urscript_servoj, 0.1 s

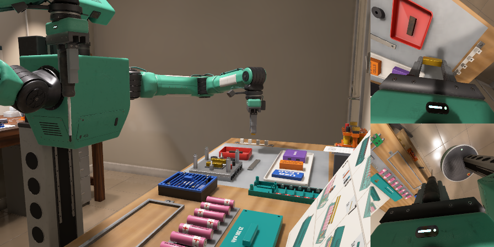R joints 156 71 -116 130 -51 106 -12, 333 -326 305, -1 -1 -100, -95 32 1, 29. L joints 82 62 -75 102 88 -98 -123, 574 381 93, 0 0 -100, -32 95 -1, 49. Torso joints 553. Base. Camera 877 -852 309, -43 89 -15, 90 44 -1
servoj([2.7159, 1.2368, -2.0251, 2.2668, -0.8837, 1.8457, -0.2091]) # right
rq_move(188) # right
servoj([1.4319, 1.0880, -1.3114, 1.7758, 1.5338, -1.7085, -2.1400]) # left
rq_move(142) # left
set_torso([0.553])
set_base([0.000, 0.000, 0.0000])

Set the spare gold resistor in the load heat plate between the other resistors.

servoj([2.7163, 1.2354, -2.0246, 2.2639, -0.8825, 1.8468, -0.2103]) # right
rq_move(255) # right
servoj([1.4668, 1.0099, -1.3188, 1.8298, 1.5574, -1.7358, -1.7847]) # left
rq_move(165) # left
set_torso([0.552])
set_base([0.000, 0.000, -0.0002])
